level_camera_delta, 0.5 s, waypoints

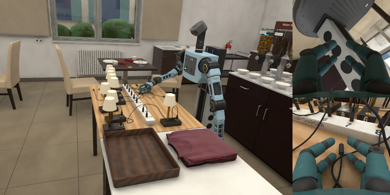R -1 637 1831, -67 32 -66, -70 0 71, 22, tips 18 -19 131, 19 19 131, -19 19 131, -19 -19 131. L 583 992 1542, -12 63 76, -78 -53 32, 17, tips 19 17 131, 19 -17 131, -19 -16 131, -19 17 131. Base. Camera 1465, 2 36 93, 100 -7 0

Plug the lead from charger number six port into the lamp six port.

R492501491500500500501t500500501i500501500m500501500r500499500 L500500500500500500501t500500499i500499499m500500500r500500500 B500500500
